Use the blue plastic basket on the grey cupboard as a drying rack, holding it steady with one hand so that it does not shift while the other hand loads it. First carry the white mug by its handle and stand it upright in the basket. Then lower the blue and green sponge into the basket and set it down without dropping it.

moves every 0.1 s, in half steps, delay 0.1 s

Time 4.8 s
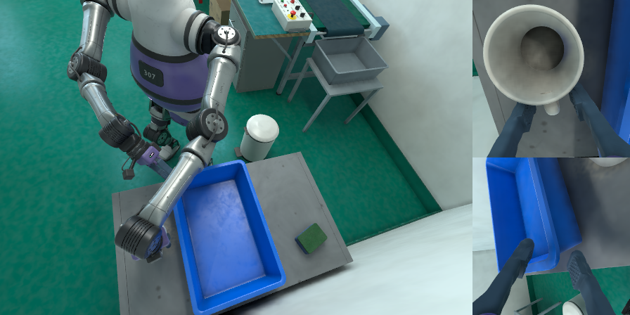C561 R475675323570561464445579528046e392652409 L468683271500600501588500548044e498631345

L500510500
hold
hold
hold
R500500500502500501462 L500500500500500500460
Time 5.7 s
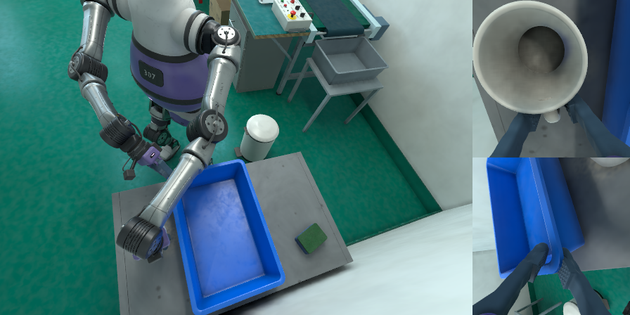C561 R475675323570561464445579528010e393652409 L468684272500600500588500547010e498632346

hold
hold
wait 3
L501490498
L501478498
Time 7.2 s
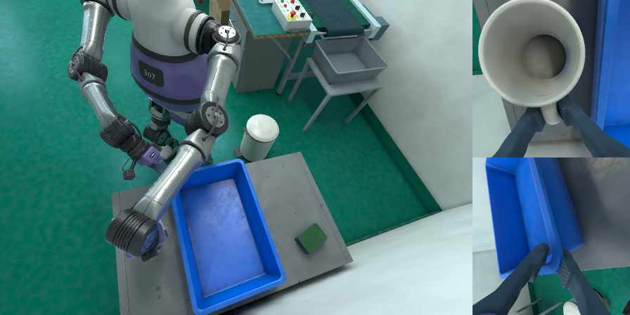C561 R475675323570562464445579528010e393651409 L468669271500600500588500547000e498625345

L501482503501492503500
L504466506503482503500
L511460514503476503500
Re499502502 L518460524502472505500e554520496
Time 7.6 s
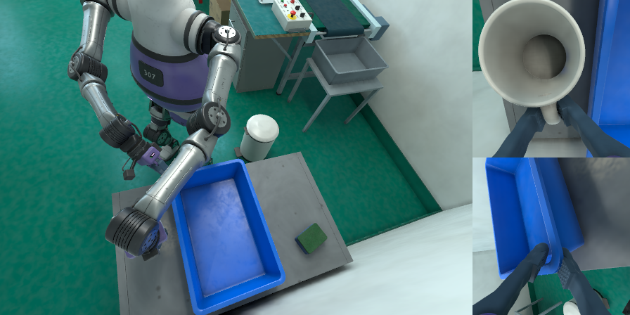C561 R475675323570562464445579528010e392651409 L469666272499600500585501553000e499624345

L527460532502466505500
L532462536502464505500
L533464539504464506500e570508506
L535466540504464506500e573498509
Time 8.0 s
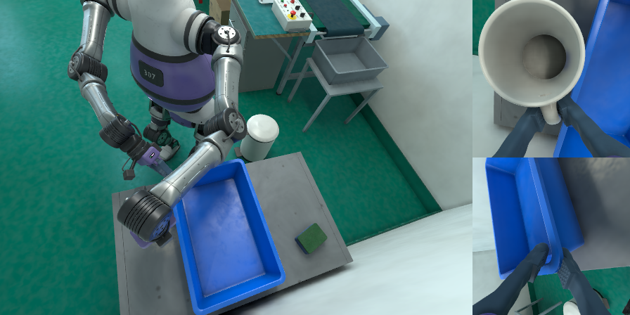C561 R475675323570562464445579528010e392651409 L474657278496600500569503572000e513629345

L536468541504464506500e574490512
L536472543504464506500e572490515
L536478543504462506500e572488520
L536484543504462506500e574484525
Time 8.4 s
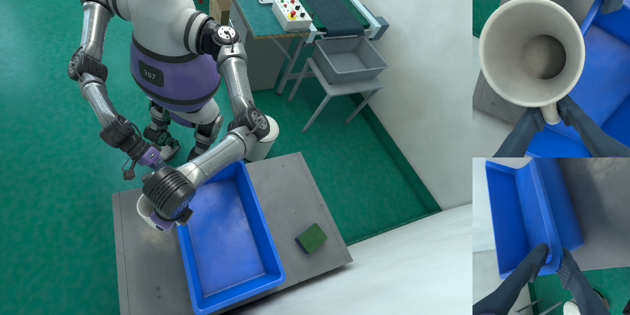C561 R475675323570562464445579528010e392651409 L482651287492600499547505588000e530628347

L536488541504464506500e574480530
L536492541504464506500e571484532
L534500542503464508500e564498534
L534506542503464508500e559502534
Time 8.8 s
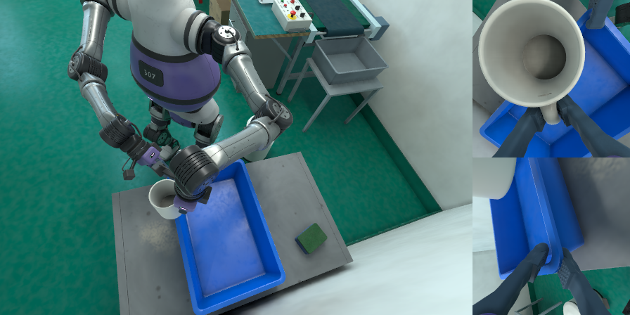C561 R475675323570562464445579528010e392651409 L490648296489599498520505598000e545624353

L536514541504464506500
L536518541504464506500
L536522541504464506500
L535526540503464508500
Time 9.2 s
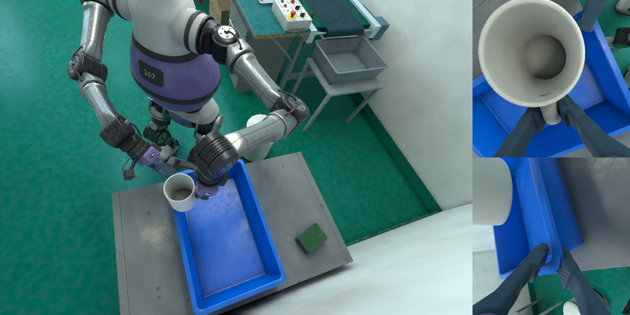C561 R475675323570562464445579528010e392651409 L498651305485599495491503600000e559625361

L534530537501464507500
L530536536502464505500
L527542532502464505500
L526548529502464505500
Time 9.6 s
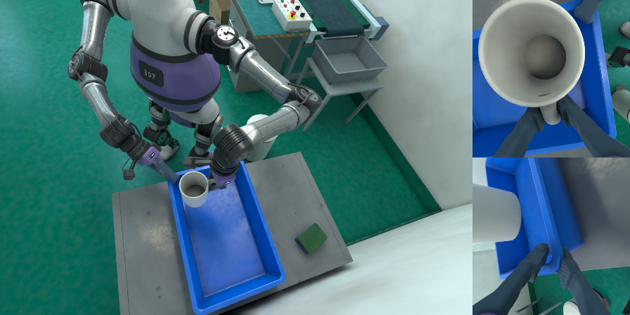C561 R475675323570562464445579528010e392651409 L505659314483598492464501593000e570625372

L522556523502464505500
L516564518501466507500
L510564511501470507500
L506560505502474505500
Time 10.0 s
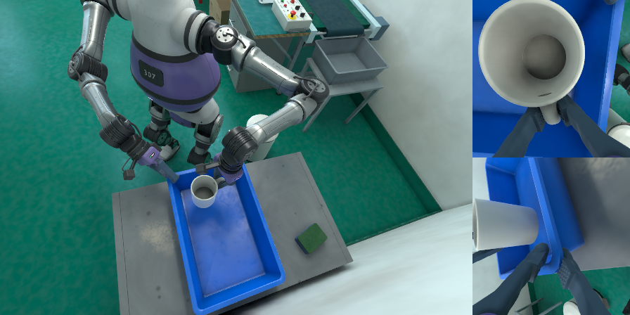C561 R475675323570562464445579528010e392651409 L510671319482598488440498580000e577624381

L504550502501480503500
L502540501499486502500
L500526500499490502500
L500514500
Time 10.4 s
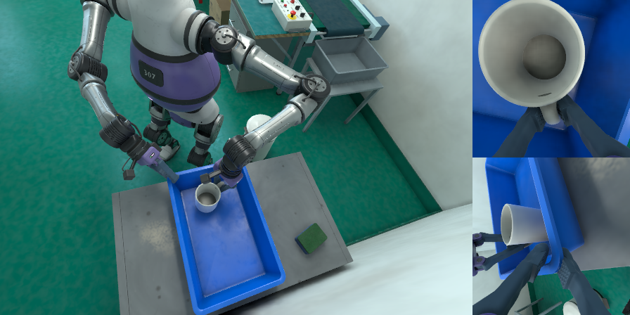C561 R475675323570562464445579528010e392651409 L511683320481597486428496569000e579624383

L498504499499498502500
hold
hold
L500498500
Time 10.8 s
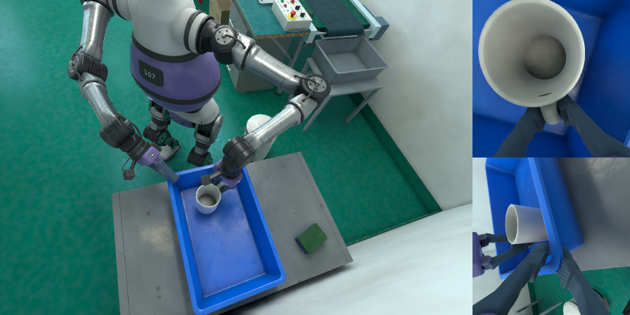C561 R475675323570562464445579528010e393651409 L511685320481597485426496567000e579624383

hold
hold
hold
L501502498500500500538
hold
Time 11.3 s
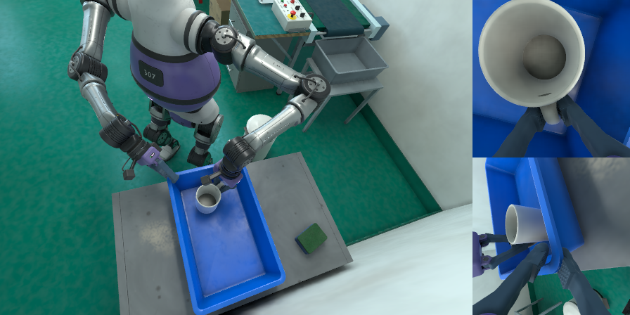C561 R475675323570562464445579528010e392651409 L511685320481597486426495567000e579624383

hold
L500502500
hold
hold
